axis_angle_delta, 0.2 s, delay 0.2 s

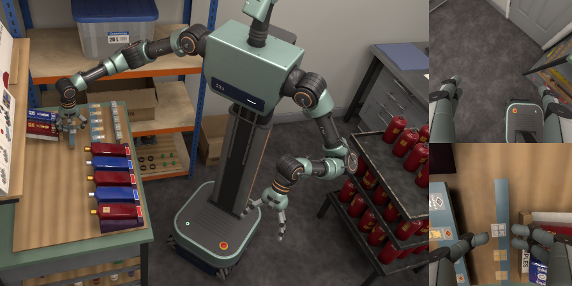R 381 -648 58, 2 -2 -100, 74 -67 3, 33, tips 0 -26 129, 12 24 131, -12 24 131. L 421 309 212, 43 0 -90, 0 -100 0, 126, tips 0 75 145, 12 -74 147, -12 -74 147. Base. Camera 1209 422 1331, -65 -29 -71, -52 85 13

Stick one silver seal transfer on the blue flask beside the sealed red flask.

right position: 0.0 0.0 -0.3; rotation: 0.96 0.24 -0.12 0.2; gripper: 3.3; thumb: 0.0 0.1 0.0; index: 0.0 0.0 0.0; middle: 0.0 0.0 0.0
left position: 0.0 0.0 0.0; rotation: 0.28 0.96 -0.08 0.1
base: 0.0 0.0 0.0
